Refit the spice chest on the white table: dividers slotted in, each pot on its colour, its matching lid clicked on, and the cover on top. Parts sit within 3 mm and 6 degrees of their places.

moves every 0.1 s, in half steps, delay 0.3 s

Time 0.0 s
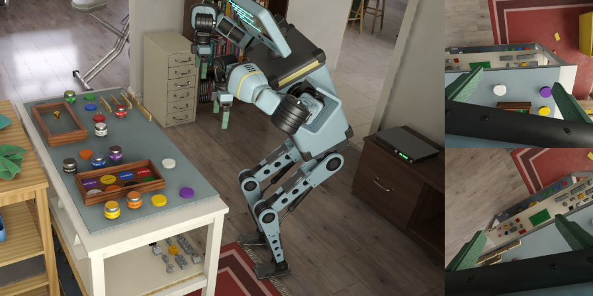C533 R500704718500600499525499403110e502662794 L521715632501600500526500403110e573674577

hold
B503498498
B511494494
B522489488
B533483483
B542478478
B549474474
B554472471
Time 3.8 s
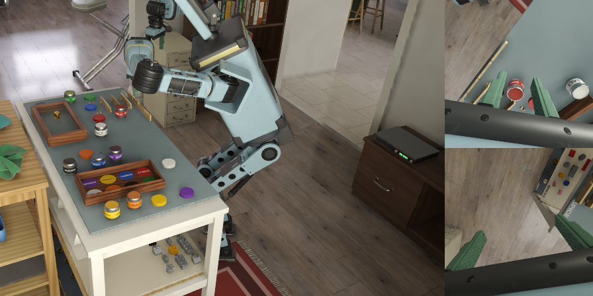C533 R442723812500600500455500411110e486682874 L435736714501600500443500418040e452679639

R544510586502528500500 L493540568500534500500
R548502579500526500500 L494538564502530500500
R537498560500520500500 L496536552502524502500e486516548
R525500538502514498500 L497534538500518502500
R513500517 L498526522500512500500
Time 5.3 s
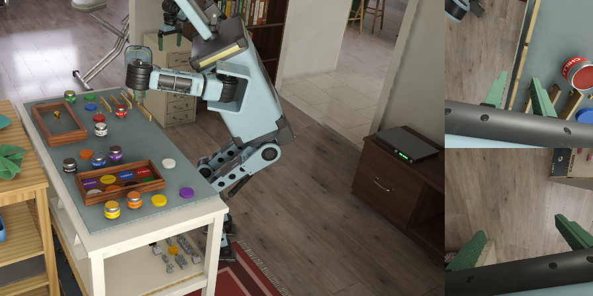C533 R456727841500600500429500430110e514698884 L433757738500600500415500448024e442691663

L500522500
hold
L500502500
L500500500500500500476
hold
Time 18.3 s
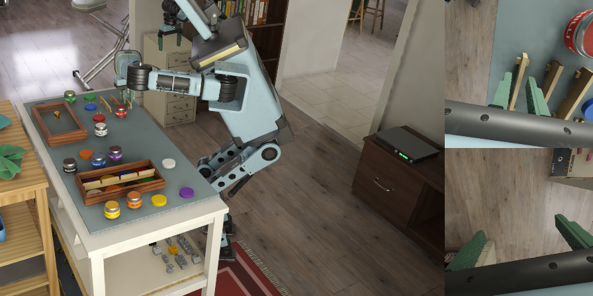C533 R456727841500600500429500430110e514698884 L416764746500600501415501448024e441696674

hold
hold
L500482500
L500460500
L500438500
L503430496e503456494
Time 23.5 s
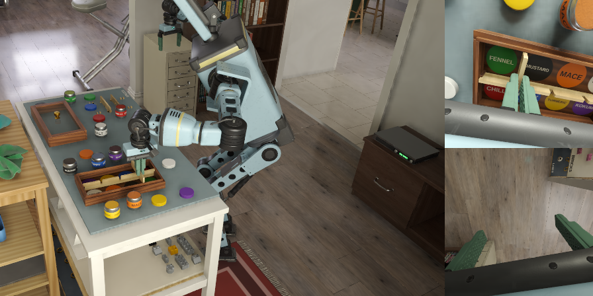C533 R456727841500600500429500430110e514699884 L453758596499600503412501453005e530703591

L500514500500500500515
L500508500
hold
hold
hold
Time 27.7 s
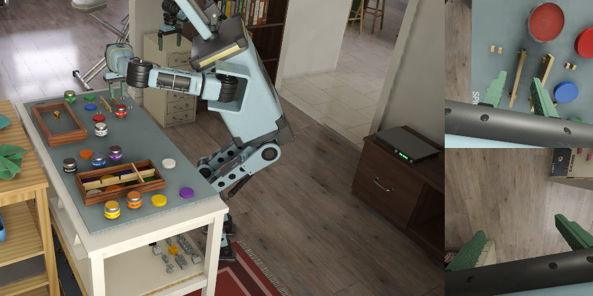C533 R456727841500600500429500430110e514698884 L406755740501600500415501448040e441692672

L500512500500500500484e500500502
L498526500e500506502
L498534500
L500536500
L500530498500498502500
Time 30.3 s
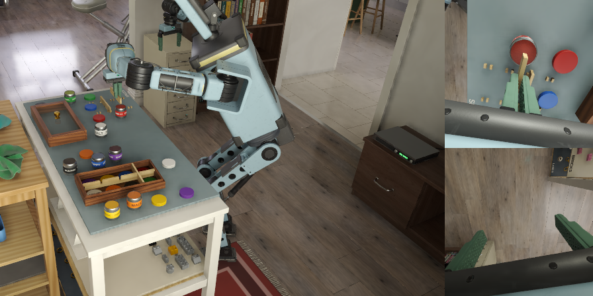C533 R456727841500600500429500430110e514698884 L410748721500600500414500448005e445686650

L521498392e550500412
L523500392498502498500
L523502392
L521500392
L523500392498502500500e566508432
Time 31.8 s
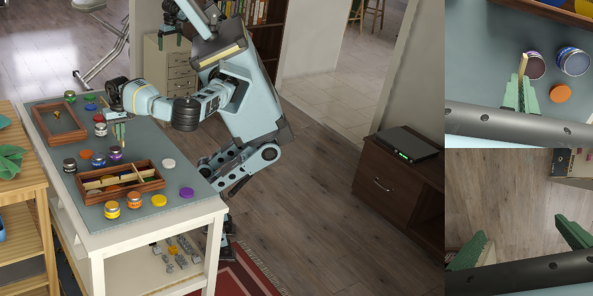C533 R456727841500600500429500430110e514698884 L428748633503600498413502451005e496693596

L523500394
L522500398498500500500
L520500406496500499500
L515502421
L512506439
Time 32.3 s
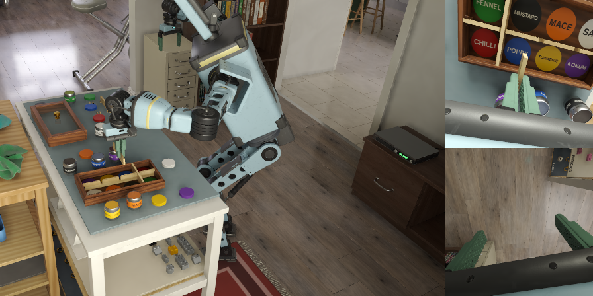C533 R456727841500600500429500430110e514698884 L435748604503600497412501452005e510697592

L508510461
L504512480
hold
hold
hold
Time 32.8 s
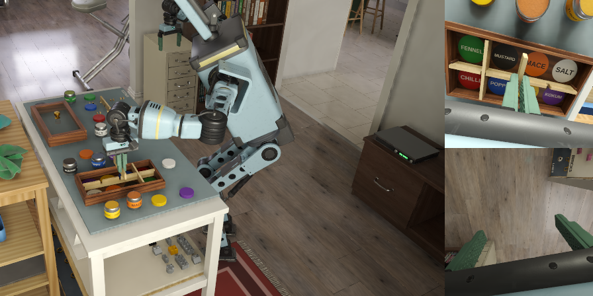C533 R456727841500600500429500430110e514698884 L438750587504600495412501452005e514699592

L497510504500502500500
L497520506
L497522504
L500516502502500502500
L500512502506500503500
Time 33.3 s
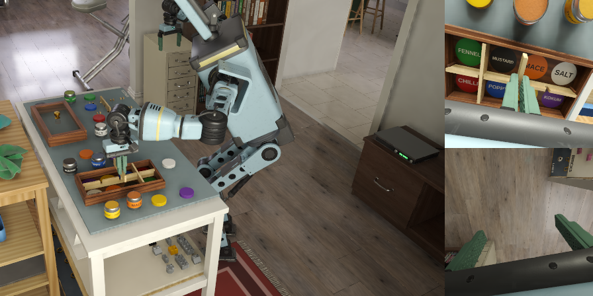C533 R456727841500600500429500430110e514698884 L438752587504600495412501453005e513699592

L500512502507500504500
L500516500506500503500
L500520500504500503500
L500522500
L500522500
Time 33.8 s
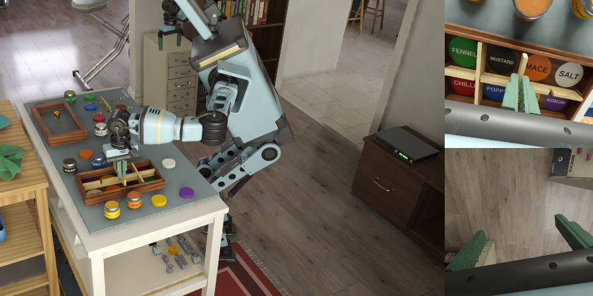C533 R456727841500600500429500430110e514698884 L438756587501600499412501453005e514699592

L500520500
L500514500500500500515
L500508502
hold
hold
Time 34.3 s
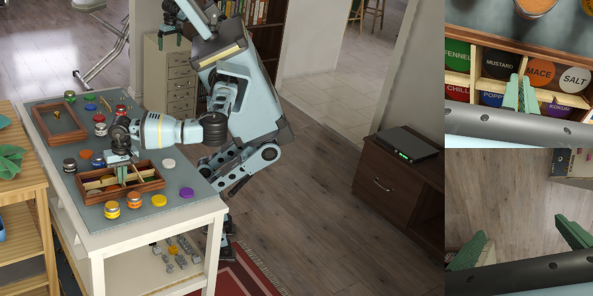C533 R456727841500600500429500430110e514698884 L438762587501600500412501453005e515700592

hold
hold
L500482498
L500462502
L494450519
L488452542500500500520
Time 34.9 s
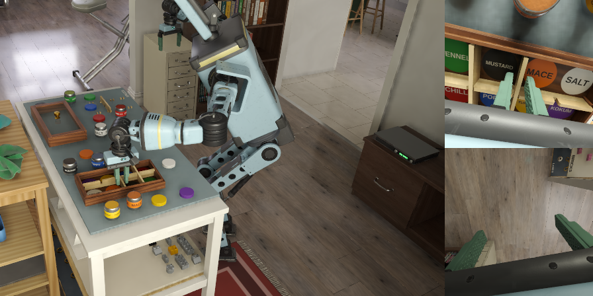C533 R456727841500600500429500430110e514698884 L438761588501600500412501453020e515700592

L478468571
Re498500500 L472488592e464484505
L470500602500498498500
L469498604
L471502606
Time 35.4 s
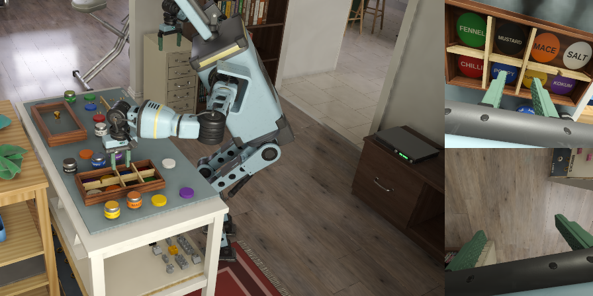C533 R456727841500600500429500430110e514698884 L434752602500600500412500453040e510698592

L469500604
L469500604500498500500
L469500604e435480528
L469500604
L469498604
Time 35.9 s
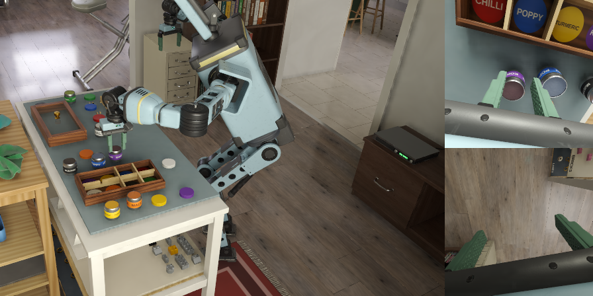C533 R456727841500600500429500430110e514698884 L425751630501600500412500452040e494694597

L471500604502498500500
L469502604
L470500602e430486556
L470500602e431486562
L469498604500498500500e434488567
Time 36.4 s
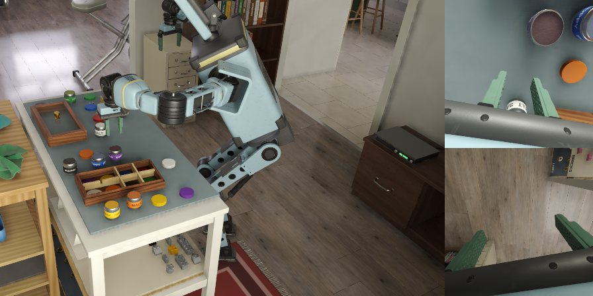C533 R456727841500600500429500430110e514699884 L417752659501600500413501450040e474691608

L469500604e434492575
L469500604e440494578
L470500602e446500579
L469498604e451500584
L469500604502498500500e454500591
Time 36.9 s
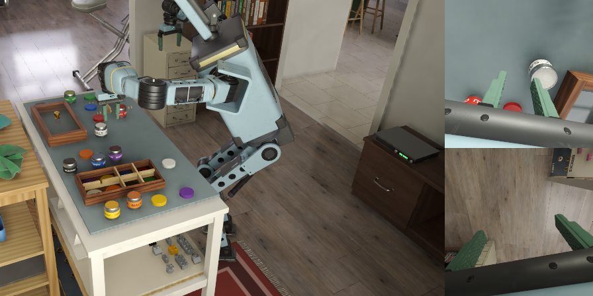C533 R456727841500600500429500430110e514698884 L409752687501600500414501450040e456688627

L469500604e461502594
L470500602500498500500e466504599
L473500597e473508599
L474500591e482506592
L479506575
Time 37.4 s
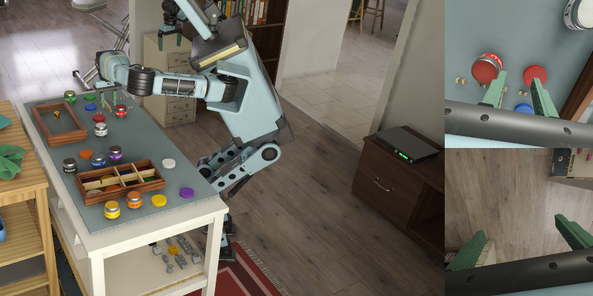C533 R456727841500600500429500430110e514699884 L400752715501600500414501449040e444688653

L483510556
L490514533
L495516515
hold
hold
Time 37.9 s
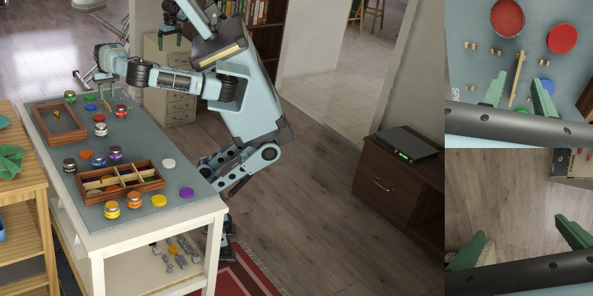C533 R456727841500600500429500430110e514698884 L395753733501600500414501448040e441691672

hold
hold
L500514498500498500484
L499528496
L499538496500498500500
L500538498
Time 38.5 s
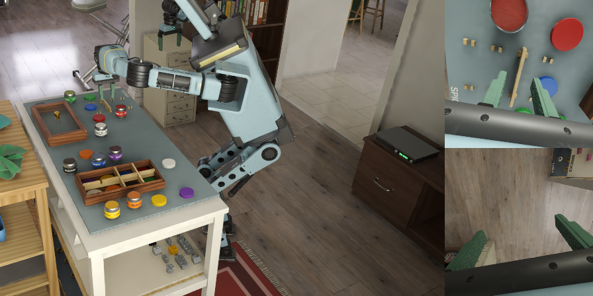C533 R456727841500600500429500430110e514698884 L395755734501600500414501448040e441692673

L502530500
L500518500
L500510500
hold
hold
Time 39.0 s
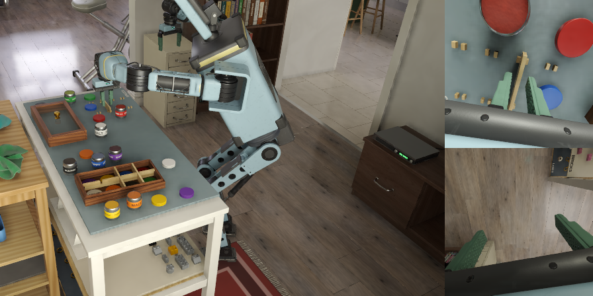C533 R456727841500600500429500430110e514698884 L395764733501600500415501447024e441697672

L500498500500500500476
hold
L500500500
hold
hold
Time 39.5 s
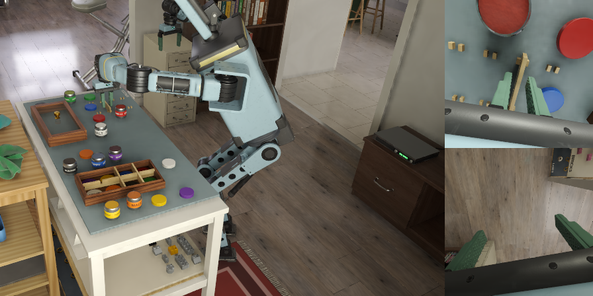C533 R456727841500600500429500430110e514698884 L395764733501600500415501447010e441697672

hold
L500482500
L500460500
L500438500e502462498
L503432496
L505446474
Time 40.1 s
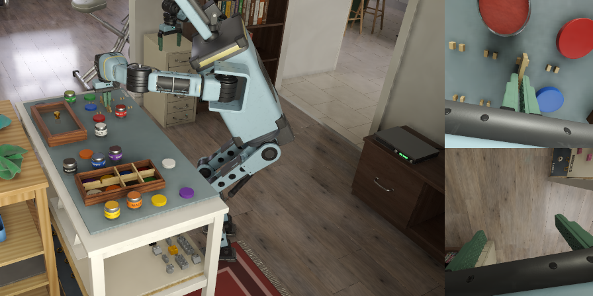C533 R456727841500600500429500430110e514698884 L395762733501600500415501447005e441695672

L510470449
L514486419
L517496401e516488407
L519500392498502498500e525490403
L522500390e531496406
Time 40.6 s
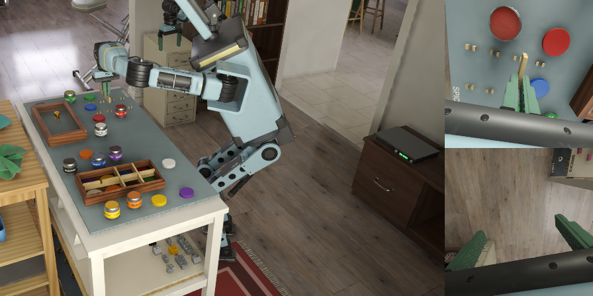C533 R456727841500600500429500430110e514698884 L396749726501600500415501447005e442688661

L521500392e537500407
L519502392e542500412
L519500392498502500500e544500419
L521500392e548504424
L521500394498502498500e551506428
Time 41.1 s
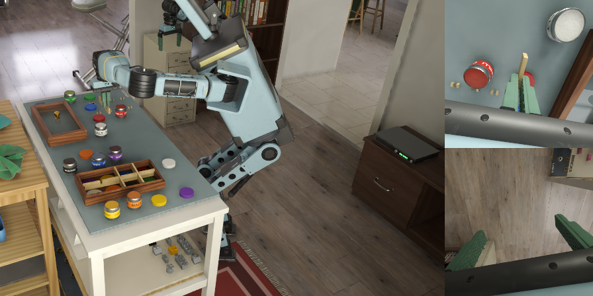C533 R456727841500600500429500430110e514698884 L402748696501600500415501448005e452687635

L521502392e554506433
L519500392e557502438
L519500392498500500500
L521500392498502500500
L521500392
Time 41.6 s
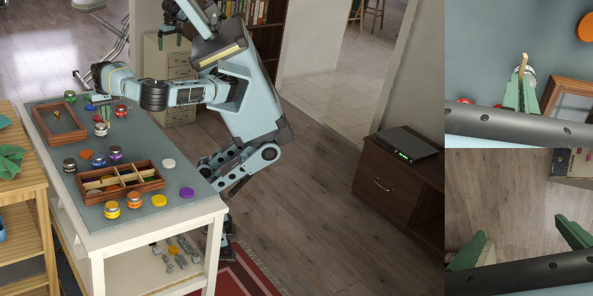C533 R456727841500600500429500430110e514698884 L408749667503600499414502449005e466688615

L519500394
L519500392498500500500e554504466
L519500392e549502471
L521500394498502500500e546506474
L521502392
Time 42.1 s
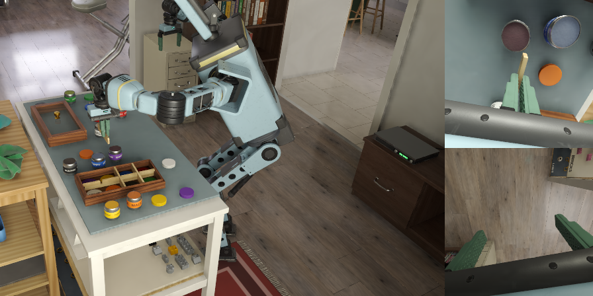C533 R456727841500600500429500430110e514698884 L413749637503600498413502450005e482691603

L519500392
L519500392498500498500
L521500394498502498500
L520500398498502500500
L517500403
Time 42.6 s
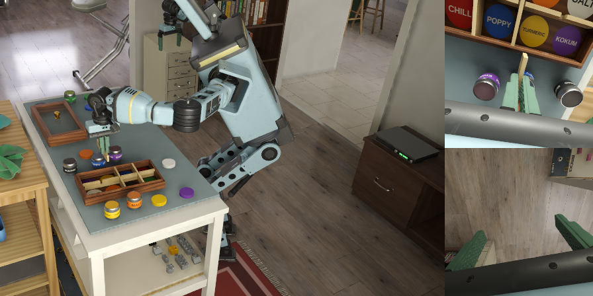C533 R456727841500600500429500430110e514698884 L419749608503600497413502451005e494694597

Re500500502 L513502421e509496498
L512506439498500500500
L507508463
L503512482
L499508494
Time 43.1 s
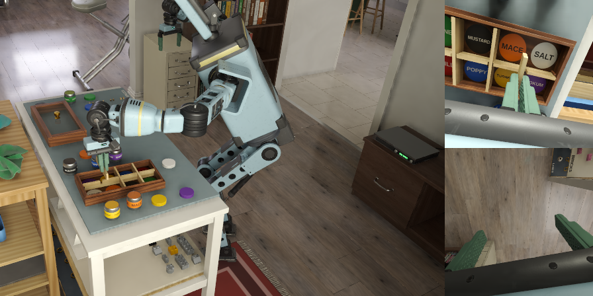C533 R456727841500600500429500430110e514698884 L424749583504600497412502452005e498694595

hold
hold
hold
L495510503498502502500
L491518504
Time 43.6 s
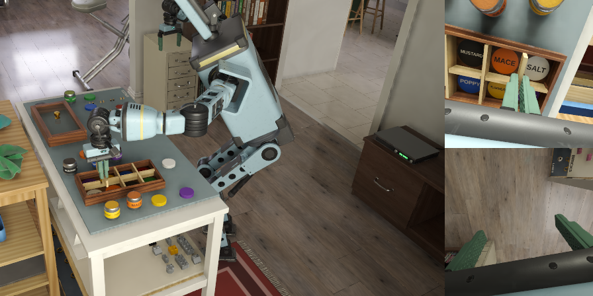C533 R456727841500600500429500430110e514698884 L424751579504600496412502452005e498695595

L493518503500502502500
L498514502
L500512502504500503500
L500512502507500504500
L500516500506500503500
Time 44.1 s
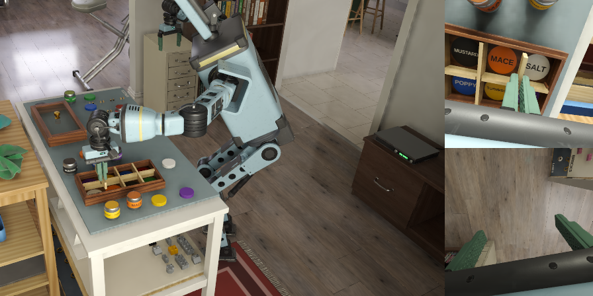C533 R456727841500600500429500430110e514698884 L423754579503600495412500453005e497696595

L500520500504500503500
L500522500
L500522500
L498518500
L498514500500500500515
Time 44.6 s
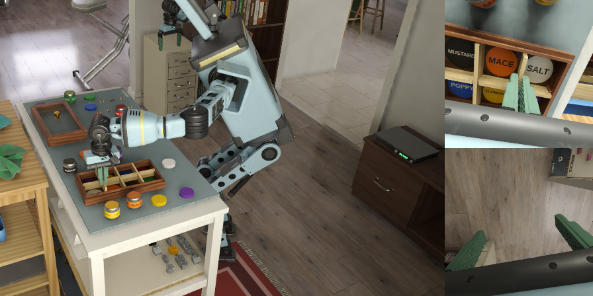C533 R456727841500600500429500430110e514698884 L423759579501600499412500453005e498697595

hold
L500502500
hold
hold
hold
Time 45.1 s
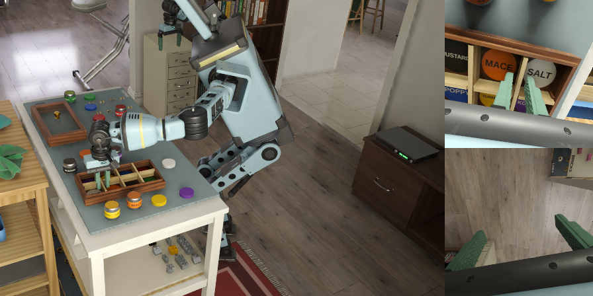C533 R456727841500600500429500430110e514698884 L423762579501600499412500453020e498698595

L502484500
L502466502
L501450516500496500500
L501446535500490500540
L500462563500482500540
L499486587500476498540
Re500500502 L499496598500472498540e498492502
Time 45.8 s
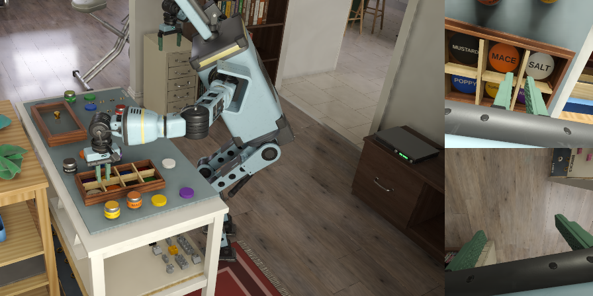C533 R456727841500600500429500430110e514698884 L423753583500600499413500450026e499696595

L500500602500472500530e493490503
L500500602500472500500e489494504
L501502600502472498500e480494508
L500502594502472498500
L500500586502474500500
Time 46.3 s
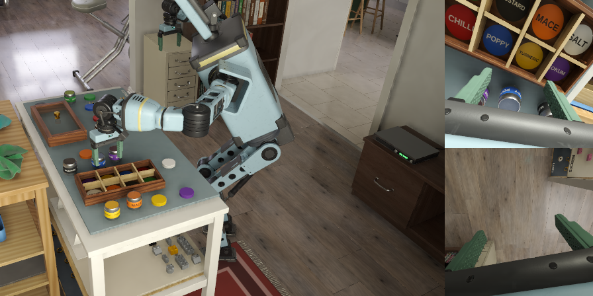C533 R456727841500600500429500430110e514698884 L423751609500600498428499430085e499695595

L500500571502480500500
L500500553500486500500
L499500536500490500500
L500500522
L500500510502498498500
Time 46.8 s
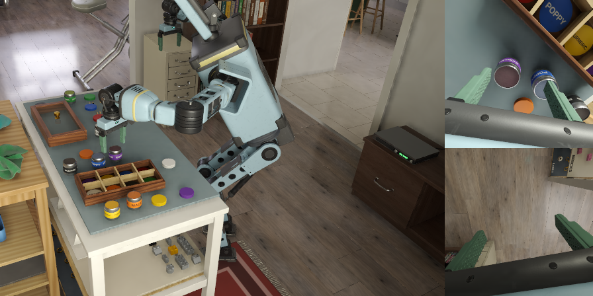C533 R456727841500600500429500430110e514698884 L423751630501600499444500417085e492693598

hold
hold
L500500500500500500483
hold
hold
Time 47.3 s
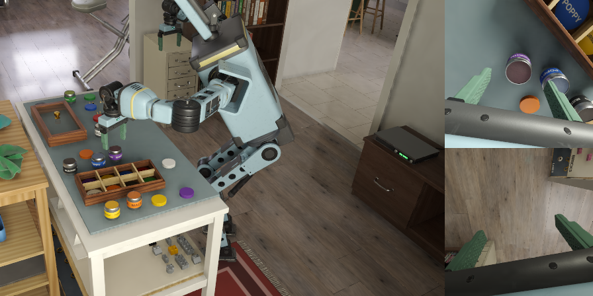C533 R456727841500600500429500430110e514698884 L423751633501600500447501415085e491693598

hold
L500502498
L502514498
L502528498500500502500
L500538500
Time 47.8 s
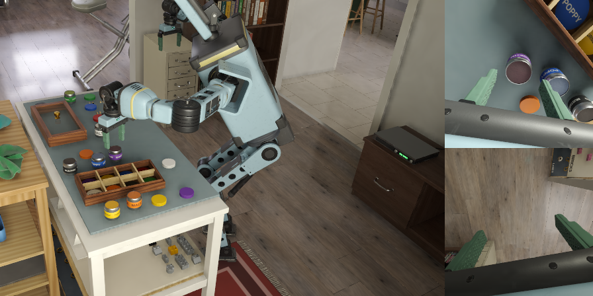C533 R456727841500600500429500430110e514698884 L423751633501600500447501415068e491693598

L500540500
L500530500
L500518500
L500508500
hold
